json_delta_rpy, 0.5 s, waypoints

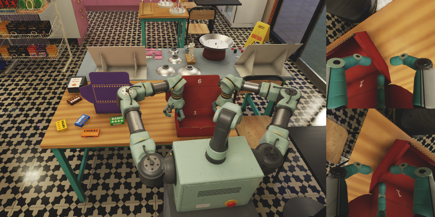R 494 -224 88, 0 1 -100, 4 100 1, 47, tips 0 -31 132, 26 17 135, -26 20 135. L 508 49 95, 0 0 -100, 4 100 0, 46, tips 0 31 133, 27 -15 132, -27 -15 132. Base. Camera -390 232 985, 73 -9 -67, -11 -99 1

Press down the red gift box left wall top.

{"right": {"position": {"x": -0.5, "y": 1.0, "z": -7.9}, "rotation": {"roll": -0.6, "pitch": 0.0, "yaw": 0.0}, "grip": 0.36, "thumb": {"thumb_x": 0.0, "thumb_y": -0.1, "thumb_z": 0.0}, "index": {"index_x": 5.4, "index_y": 6.3, "index_z": 2.4}, "middle": {"middle_x": -0.9, "middle_y": -3.3, "middle_z": -2.4}}, "left": {"position": {"x": -0.3, "y": 0.4, "z": -30.5}, "rotation": {"roll": 0.1, "pitch": 0.1, "yaw": 0.0}, "thumb": {"thumb_x": 0.0, "thumb_y": -0.1, "thumb_z": 0.0}, "index": {"index_x": -0.1, "index_y": 0.1, "index_z": 0.1}, "middle": {"middle_x": 0.1, "middle_y": 0.2, "middle_z": 0.0}}, "base": {"forward": 0.0, "left": 0.2, "turn_left": 0.0}}
